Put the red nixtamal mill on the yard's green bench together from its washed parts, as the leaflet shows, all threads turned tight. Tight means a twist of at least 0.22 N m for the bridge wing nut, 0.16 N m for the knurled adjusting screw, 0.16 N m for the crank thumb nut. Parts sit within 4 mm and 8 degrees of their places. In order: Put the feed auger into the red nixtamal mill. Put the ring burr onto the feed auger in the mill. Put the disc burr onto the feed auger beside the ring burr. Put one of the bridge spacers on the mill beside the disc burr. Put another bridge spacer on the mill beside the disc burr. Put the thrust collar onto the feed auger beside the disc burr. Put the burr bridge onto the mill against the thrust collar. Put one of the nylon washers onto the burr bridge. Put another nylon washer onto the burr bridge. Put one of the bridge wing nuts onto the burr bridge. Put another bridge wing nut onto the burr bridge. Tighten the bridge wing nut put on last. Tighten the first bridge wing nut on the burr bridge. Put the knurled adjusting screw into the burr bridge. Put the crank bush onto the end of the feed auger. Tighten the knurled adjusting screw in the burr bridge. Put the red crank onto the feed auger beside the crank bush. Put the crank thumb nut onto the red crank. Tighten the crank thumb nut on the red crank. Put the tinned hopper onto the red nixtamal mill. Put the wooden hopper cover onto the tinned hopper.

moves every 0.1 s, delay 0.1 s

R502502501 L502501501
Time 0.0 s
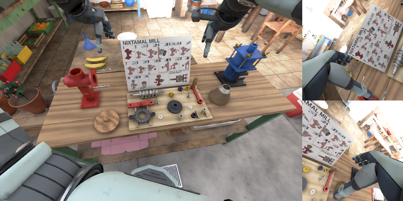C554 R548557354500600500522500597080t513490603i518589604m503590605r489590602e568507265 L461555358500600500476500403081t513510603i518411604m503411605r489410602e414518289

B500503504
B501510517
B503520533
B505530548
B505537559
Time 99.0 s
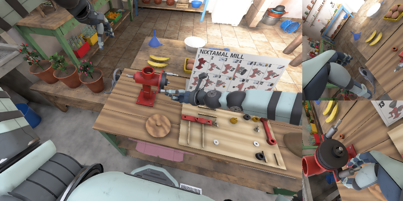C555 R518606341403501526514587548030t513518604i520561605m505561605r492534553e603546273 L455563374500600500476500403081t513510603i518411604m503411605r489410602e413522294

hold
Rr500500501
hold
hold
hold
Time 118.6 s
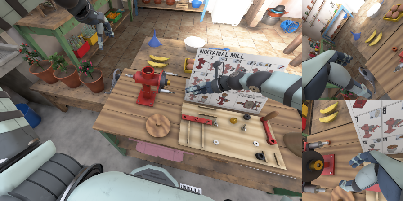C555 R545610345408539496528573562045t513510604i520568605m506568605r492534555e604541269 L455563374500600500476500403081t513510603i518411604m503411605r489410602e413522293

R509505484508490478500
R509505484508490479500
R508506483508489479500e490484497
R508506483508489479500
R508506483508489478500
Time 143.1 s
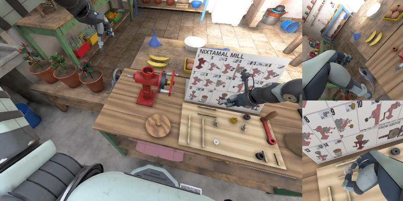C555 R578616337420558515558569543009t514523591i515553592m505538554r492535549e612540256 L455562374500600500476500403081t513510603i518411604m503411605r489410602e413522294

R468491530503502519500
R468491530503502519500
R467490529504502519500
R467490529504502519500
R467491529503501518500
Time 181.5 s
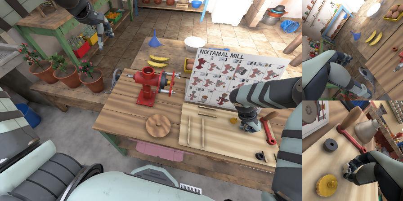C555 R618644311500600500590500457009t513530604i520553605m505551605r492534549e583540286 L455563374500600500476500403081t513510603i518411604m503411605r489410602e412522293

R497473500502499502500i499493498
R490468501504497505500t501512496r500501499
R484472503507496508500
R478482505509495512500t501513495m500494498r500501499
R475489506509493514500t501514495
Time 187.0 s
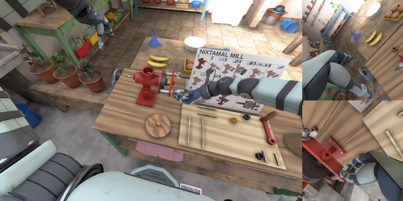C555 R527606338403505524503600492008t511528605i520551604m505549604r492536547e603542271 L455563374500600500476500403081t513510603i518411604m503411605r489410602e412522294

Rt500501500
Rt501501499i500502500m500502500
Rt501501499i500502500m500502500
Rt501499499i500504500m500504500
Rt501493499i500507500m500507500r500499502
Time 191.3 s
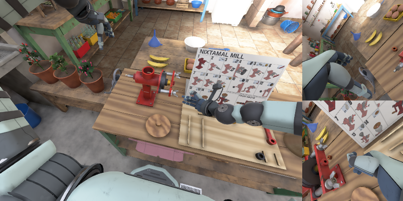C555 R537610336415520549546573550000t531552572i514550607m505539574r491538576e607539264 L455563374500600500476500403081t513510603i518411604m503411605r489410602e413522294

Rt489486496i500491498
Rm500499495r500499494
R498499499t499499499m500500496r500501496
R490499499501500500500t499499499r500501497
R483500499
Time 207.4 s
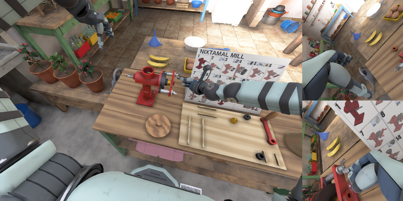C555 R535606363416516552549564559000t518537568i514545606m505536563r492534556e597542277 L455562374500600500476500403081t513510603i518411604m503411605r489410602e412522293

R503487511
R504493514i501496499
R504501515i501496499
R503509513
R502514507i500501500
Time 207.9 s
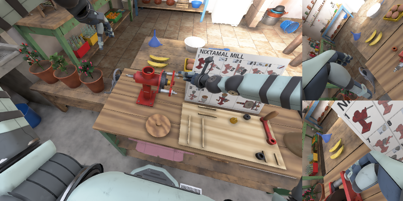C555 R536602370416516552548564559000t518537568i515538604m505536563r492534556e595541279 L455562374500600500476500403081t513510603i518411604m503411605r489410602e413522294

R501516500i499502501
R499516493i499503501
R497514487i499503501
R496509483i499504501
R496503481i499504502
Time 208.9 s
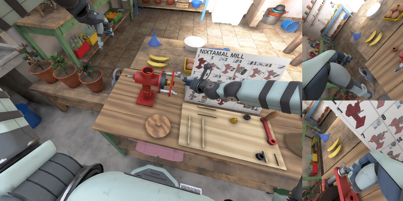C555 R535605364416516553549564559000t518537568i513549607m505536563r492534556e596540276 L454563373500600500476500403081t513510603i518411604m503411605r489410602e412522293

R500488509i501491498
R502496513i501495499
R504505514
R503511510i500501500
R501514504i500501500
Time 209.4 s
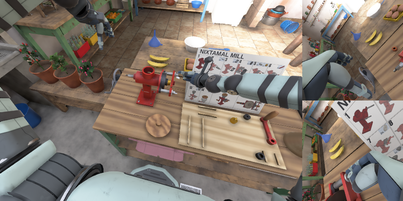C555 R536603371416516552548565559000t518537568i515537603m505536563r492534556e594542280 L455563374500600500476500403081t513510603i518411604m503411605r489410602e413522294

R500516497i499503501
R498515491
R497512486i499503502
R496507482i499503501
R496499481i500502501
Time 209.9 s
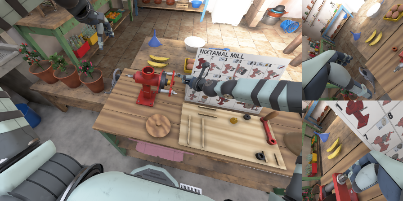C555 R535609368416516552549565559000t518537568i514541605m505536563r492534556e595545280 L455563374500600500476500403081t513510603i518411604m503411605r489410602e412522293

R496491484i500502501
R497485490
R499482497i500499500
R501483504
R502486509i500497499
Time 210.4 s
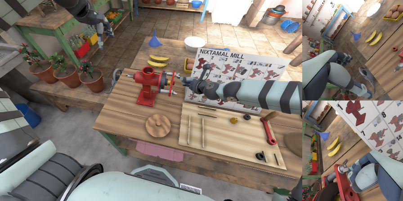C555 R534604364416516552549565559000t518537568i514545606m505536563r492534556e596540277 L455562374500600500476500403081t513510603i518411604m503411605r489410602e412522293

R503491512
R504496514i500498499
R505505513
R504512511
R502517505
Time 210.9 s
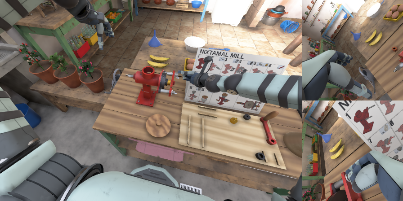C555 R536603371416516552548564559000t518537568i515538603m505536563r492534556e594542280 L455563374500600500476500403081t513510603i518411604m503411605r489410602e413522294

R501519499
R499516490
R497511484
R497506487i499504502
R499502493i499504501
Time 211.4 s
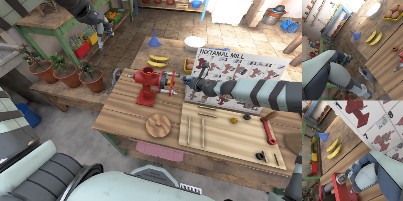C555 R535610368416516552549565559000t518537568i514541605m505536563r492534556e595545281 L455563374500600500476500403081t513510603i518411604m503411605r489410602e413522293

hold
Ri500496498
Ri501496498
hold
hold
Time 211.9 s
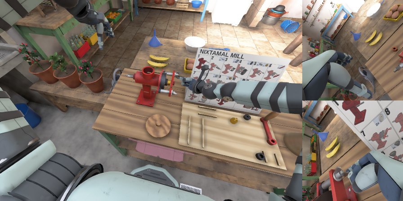C555 R535610368416516552549565559000t518537568i515540604m505536563r492534556e595545280 L455563374500600500476500403081t513510603i518411604m503411605r489410602e412522293

R499496495
R498495492
R498494490
R498494490
R498494491i500499500
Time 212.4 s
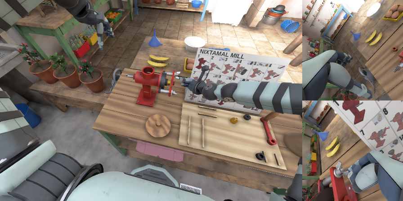C555 R535609365416516552549565559000t518537568i515540605m505536563r492534556e595544279 L455563374500600500476500403081t513510603i518411604m503411605r489410602e412522293

R498494491
R498493490i500499499
R498494490i500495498
R498495493i500495498
Ri500499500
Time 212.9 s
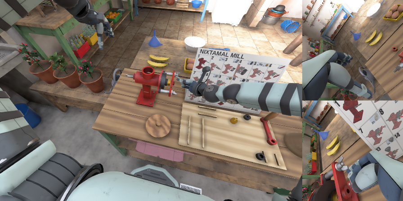C555 R534607361416516552548564559000t518537568i514540604m505536563r492534556e597541277 L455562374500600500476500403081t513510603i518411604m503411605r489410602e412522293

Ri500500501
R501501500i500501500
Ri500502501
Ri500501500
R501497499
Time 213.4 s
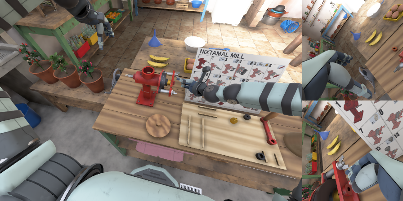C555 R533607361416516552549564559000t518537568i515538604m505536563r492534556e597541277 L455563374500600500476500403081t513510603i518411604m503411605r489410602e413522293

R501493502i500501500
R501490504i499504501
R501490503
R501489503
R502489503i500501501
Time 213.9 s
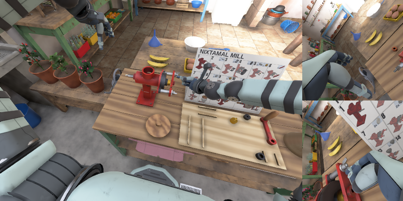C555 R534603363416516552549564559000t518537568i515538604m505536563r492534556e596539276 L455563374500600500476500403081t513510603i518411604m503411605r489410602e413522293

R501492502
R501496501i500501500
hold
hold
R500499498i500499500
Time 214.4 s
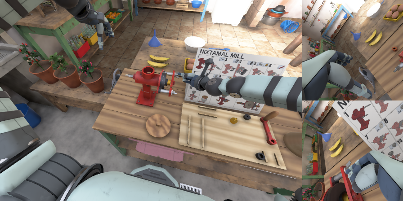C555 R534600364416516552549564559000t518537568i515540604m505536563r492534556e596538276 L455563374500600500476500403081t513510603i518411604m503411605r489410602e413522293

R501500500
R502502505i499500500
R502503508i500501500
R502503509
R503503510
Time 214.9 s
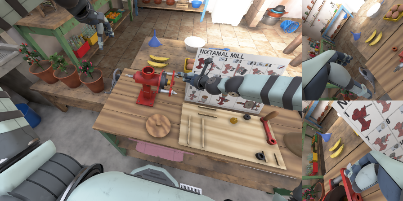C555 R535602368416516552549564559000t518537568i515538604m505536563r492534556e595540278 L455563374500600500476500403081t513510603i518411604m503411605r489410602e413522293

R503503509
R503503508i500501500
R503502509
R502501507i500501500
Ri499503501
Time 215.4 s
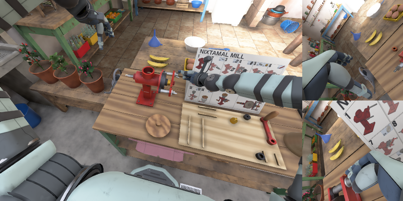C555 R536603373416516552548565559000t518537568i515538604m505536563r492534556e593542280 L455562374500600500476500403081t513510603i518411604m503411605r489410602e413522293

hold
Ri500501501
Ri500501500
R501502499i500501500
R500506499
R500509499i499503501
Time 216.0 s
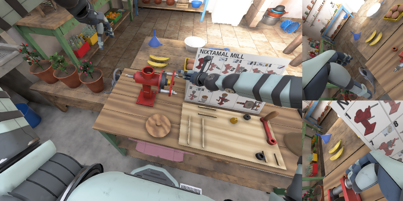C555 R536604373416516552548564559000t518537568i515538604m505536563r492534556e593542281 L455562374500600500476500403081t513510603i518411604m503411605r489410602e413522293

R500511498i499504502
R500513497
R500514496
R500514496i499506502
R500515496i499506502
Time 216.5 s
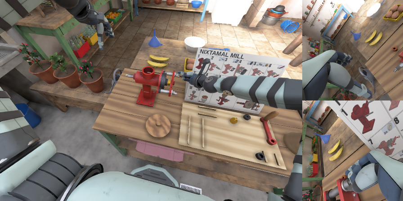C555 R536607374416515552548564560000t518537568i515535603m505536563r492534556e593545282 L455563374500600500476500403081t513510603i518411604m503411605r489410602e413522294

R500515496i498508503
Ri498510503
Ri498511504
Ri498513504
Ri497514504
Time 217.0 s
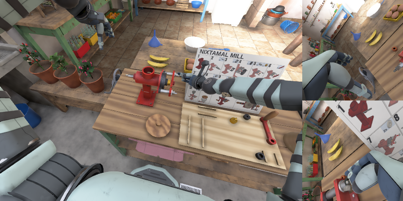C555 R536609374416514552548564560000t518536568i516533602m505536563r492534556e593547283 L455563374500600500476500403081t513510603i518411604m503411605r489410602e413522294

R501505495i497515505
R502496494
R509493493i497514504
R521494491i498511503
R523496492i499506501
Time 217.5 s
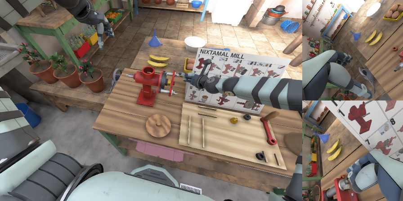C555 R539607372416516552549565559000t518537568i513547607m505536563r492534556e594544281 L455563374500600500476500403081t513510603i518411604m503411605r489410602e413522293

R513498495i501495499
Ri501493498
R499499499i501493498
hold
Ri500498499
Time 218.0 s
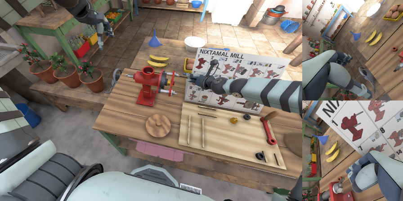C555 R544606371416516552549565559000t518537568i514541605m505536563r492534556e598544277 L455563374500600500476500403081t513510603i518411604m503411605r489410602e413522293

Ri500499500 Li501500500r500507501
Ri500499500 Lm501500500r500532497
Li502500500r501553476
Lm502500500r502545460
Lr501521460
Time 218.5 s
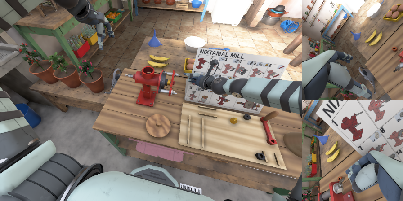C555 R543606371416516552549564559000t518537568i514540605m505536563r492534556e598544278 L455562374500600500476500403081t513510603i519411604m504411605r491456589e413522293

Ri500501500 Lr501504477
hold
Lr500500497
R510498494i500501501
R526497485i500501500
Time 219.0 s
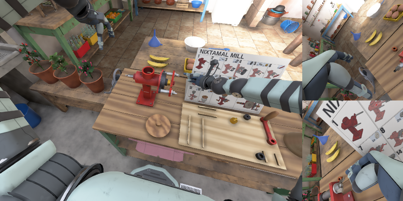C555 R545606370416516552549565559000t518537568i515539604m505536563r492534556e599543276 L455563374500600500476500403081t513511603i520411604m506411605r491466556e413522293

R540496477i500501500
R546495473
R548495472
R547495473
R547495474
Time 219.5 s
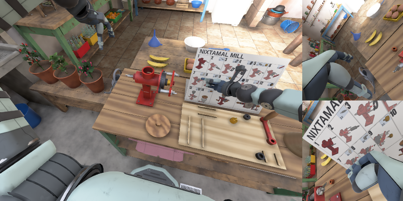C555 R569604357416516552549564559000t518537568i515540604m505536563r492534556e613543258 L455562374500600500476500403081t513511603i520411604m506411605r491466556e412522294

R547495473
R548495473
R548495473e515512463
R543495475
R536496479
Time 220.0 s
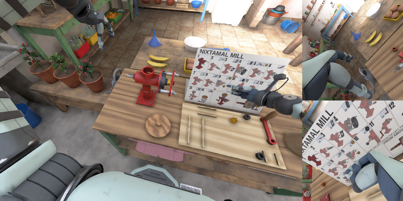C555 R592601344416516552549564559000t518537568i515540604m505536563r492534556e620547241 L455562374500600500476500403081t513511603i520411604m506411605r491466556e412522294

R524497486
R510499493
hold
hold
hold
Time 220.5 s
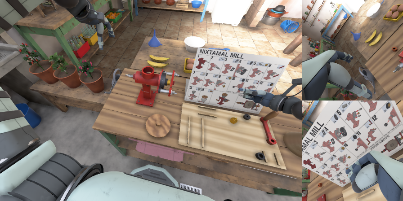C555 R601601340416516552549564559000t518537568i515540604m505536563r492534556e623549233 L455562374500600500476500403081t513511603i520411604m506411605r491466556e412522294

hold
R499498499
hold
R498498500
hold
R499499499
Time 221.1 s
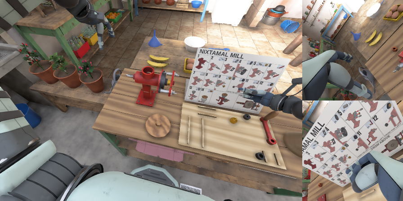C555 R601600340416516552549564559000t518537568i515540604m505536563r492534556e622549233 L455562374500600500476500403081t513511603i520411604m506411605r491466556e412522294

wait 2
B498495497
B494486492
B490476486
R504500495500500501500 B487467480
B483459474
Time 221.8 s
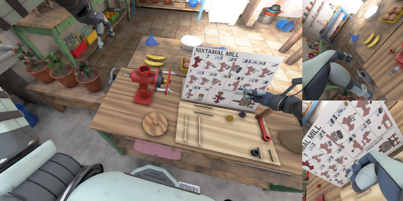C555 R601600339416516552549564559000t518537568i515540604m505536563r492534556e626549229 L455563374500600500476500403081t513511603i520411604m506411605r491466556e417522292

B480451470
R500499499 B477445467
B475442464
B474437461
B475437463
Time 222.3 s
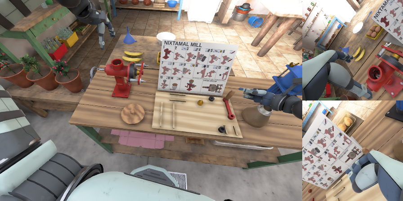C554 R605598341416517552549563560000t518537568i515540604m505536563r492534556e634551234 L458562375502600501476502403081t513511603i520411604m506411605r491466556e428522298

B475438463
B475441463
B475447466
B478452470
B482458474
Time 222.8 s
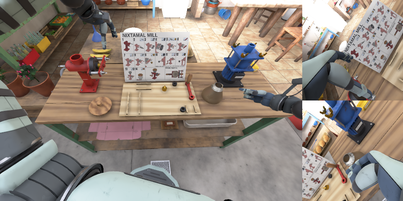C555 R602601341416516552548565559000t518537568i515540604m505536563r492534556e625550232 L456562375499600500476500403081t513511603i520411604m506411605r491466556e417522295

B486465479
B489474484
B493483489
B497492495
hold
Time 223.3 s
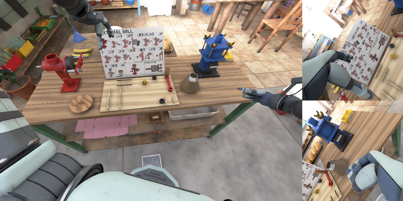C555 R600600340416516552548564559000t518537568i515540604m505536563r492534556e622549234 L454562374500600501476501403081t513511603i520411604m506411605r491466556e412522295

hold
hold
hold
hold
hold
